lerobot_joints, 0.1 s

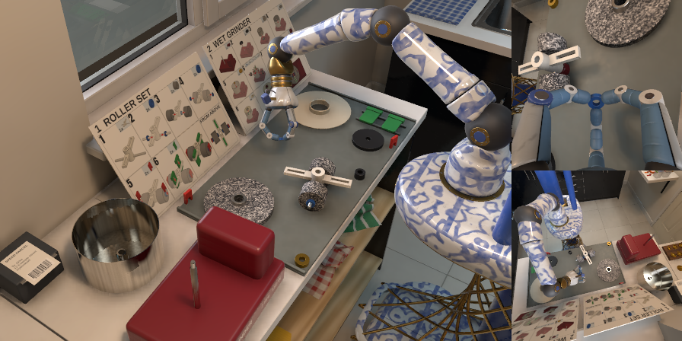R joints 12 58 16 67 17 80 22, 558 97 950, -36 50 -79, 77 -32 -56, 19, tips 0 -19 132, 14 8 132, -16 8 132. Torso joints 587. Base. Camera -33 1182 1961, 39 -63 -67, -84 -54 1
{"j1.pos": 11.5, "j2.pos": 58.0, "j3.pos": 16.3, "j4.pos": 67.5, "j5.pos": 16.6, "j6.pos": 79.7, "j7.pos": 21.9, "grip.pos": 13, "thumb_x.pos": 0.0, "thumb_y.pos": -18.6, "thumb_z.pos": 131.9, "index_x.pos": 14.5, "index_y.pos": 8.0, "index_z.pos": 132.2, "middle_x.pos": -15.5, "middle_y.pos": 8.0, "middle_z.pos": 131.9, "t1.pos": 586.6, "forward.pos": 0.0, "left.pos": 0.0, "turn_left.pos": 0.0}

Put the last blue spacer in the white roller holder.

{"j1.pos": 17.6, "j2.pos": 58.9, "j3.pos": 17.4, "j4.pos": 72.1, "j5.pos": 22.6, "j6.pos": 82.8, "j7.pos": 23.5, "grip.pos": 3, "thumb_x.pos": 0.0, "thumb_y.pos": -16.3, "thumb_z.pos": 131.0, "index_x.pos": 10.8, "index_y.pos": 5.8, "index_z.pos": 129.6, "middle_x.pos": -12.1, "middle_y.pos": 6.3, "middle_z.pos": 129.9, "t1.pos": 586.5, "forward.pos": -0.2, "left.pos": 0.1, "turn_left.pos": 0.0}
